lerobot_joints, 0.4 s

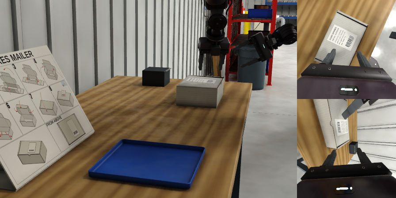R joints 45 74 -117 130 55 -33 -41, 411 -216 172, 87 17 -47, 46 9 88, 67. L joints 86 16 -111 92 -44 -12 104, 488 -74 146, 22 -36 -91, -85 -52 0, 69. Torso joints 839. Base. Camera -24 1467 400, 44 -87 -23, -89 -45 0
{"right_j1.pos": 44.8, "right_j2.pos": 73.9, "right_j3.pos": -117.2, "right_j4.pos": 129.6, "right_j5.pos": 54.7, "right_j6.pos": -32.5, "right_j7.pos": -41.3, "right_grip.pos": 61, "left_j1.pos": 86.1, "left_j2.pos": 15.7, "left_j3.pos": -110.9, "left_j4.pos": 92.2, "left_j5.pos": -43.8, "left_j6.pos": -11.8, "left_j7.pos": 104.0, "left_grip.pos": 63, "t1.pos": 838.9, "forward.pos": 0.0, "left.pos": 0.0, "turn_left.pos": 0.0}

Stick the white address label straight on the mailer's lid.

{"right_j1.pos": 45.0, "right_j2.pos": 77.4, "right_j3.pos": -115.7, "right_j4.pos": 130.7, "right_j5.pos": 51.4, "right_j6.pos": -31.1, "right_j7.pos": -39.4, "right_grip.pos": 64, "left_j1.pos": 92.6, "left_j2.pos": 28.5, "left_j3.pos": -109.8, "left_j4.pos": 107.5, "left_j5.pos": -47.7, "left_j6.pos": -11.2, "left_j7.pos": 106.2, "left_grip.pos": 64, "t1.pos": 837.7, "forward.pos": -0.1, "left.pos": -0.1, "turn_left.pos": 0.0}
